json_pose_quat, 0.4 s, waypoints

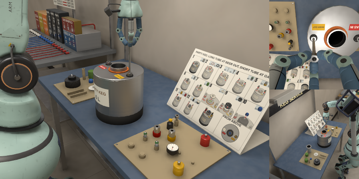R 358 -47 339, 0 1 -100, 49 87 1, 13, tips 0 -14 147, 13 7 148, -12 7 148. Base. Camera -136 -755 556, 53 73 -43, 81 -59 1
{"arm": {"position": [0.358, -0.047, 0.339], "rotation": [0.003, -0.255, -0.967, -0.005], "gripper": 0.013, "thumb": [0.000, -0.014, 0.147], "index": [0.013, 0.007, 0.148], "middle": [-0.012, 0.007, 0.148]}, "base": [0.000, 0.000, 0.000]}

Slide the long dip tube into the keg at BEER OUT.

{"arm": {"position": [0.358, -0.047, 0.267], "rotation": [0.002, -0.255, -0.967, -0.005], "gripper": 0.000, "thumb": [0.000, -0.007, 0.144], "index": [0.004, 0.001, 0.143], "middle": [-0.004, 0.001, 0.143]}}
